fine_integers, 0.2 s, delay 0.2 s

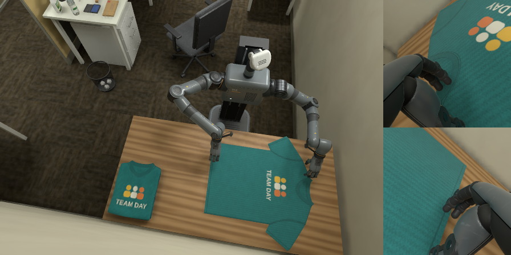R 515 -122 70, 0 0 -100, 100 -1 0, 62, tips 17 7 124, 27 86 125, 6 86 125, -16 87 121. L 514 491 62, -1 0 -100, -100 1 1, 62, tips 17 -7 124, 27 -86 125, 6 -86 125, -16 -87 121. Base. Camera 1008 -208 1557, -41 -7 -91, -16 99 0
51459,-12245,6996,22285,22138,-23,6196,1699,742,12377,2712,8597,12496,560,8580,12467,-1616,8679,12115,51379,49110,6187,22038,-22269,-52,6207,1701,-746,12379,2711,-8579,12492,560,-8627,12464,-1615,-8668,12107,0,0,0

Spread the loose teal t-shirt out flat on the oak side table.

51439,-12194,5511,22242,22182,-15,6241,1707,707,12377,2695,8618,12495,560,8592,12466,-1596,8710,12113,51364,49041,4699,22040,-22267,-50,6242,1708,-712,12379,2694,-8601,12491,560,-8643,12458,-1594,-8689,12106,-15,0,-5
